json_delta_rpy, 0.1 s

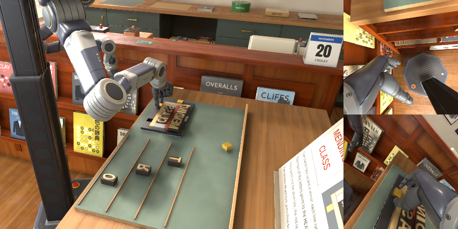R 384 -49 44, 2 3 -100, 40 92 3, 20, tips 15 23 124, 15 70 125, 7 45 65, -10 42 57, -22 41 52. L 164 126 -10, -52 -22 -82, -84 -4 54, 96, tips 15 12 123, 21 -106 124, 4 -106 125, -13 -107 122, -28 -104 102. Base. Camera 263 -1153 645, 13 85 -51, 99 -14 3

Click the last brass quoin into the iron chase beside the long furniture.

{"right": {"position": {"x": -0.1, "y": -0.1, "z": 4.8}, "middle": {"middle_x": 0.0, "middle_y": -0.1, "middle_z": 1.5}, "ring": {"ring_x": 0.2, "ring_y": -1.1, "ring_z": -0.7}, "little": {"little_x": 0.0, "little_y": -1.1, "little_z": 0.0}}}
